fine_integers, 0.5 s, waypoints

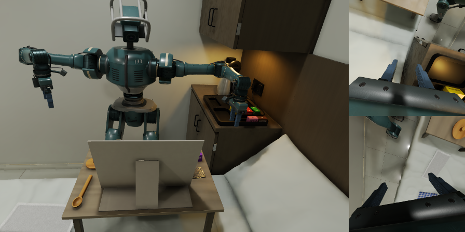R 361 -328 1057, 0 0 -100, 79 61 0, 110. L 312 590 991, -2 1 -100, -98 -18 2, 49. Base. Camera 1296 262 1494, -89 1 -45, -2 100 7
36104,-32772,105666,-13866,-28189,5,11000,31223,58964,99107,24135,-20026,-323,4922,0,0,0

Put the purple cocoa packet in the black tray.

36117,-32788,105657,-13872,-28169,-27,11000,41459,44128,94309,24491,-19651,-238,4922,0,-4,-1
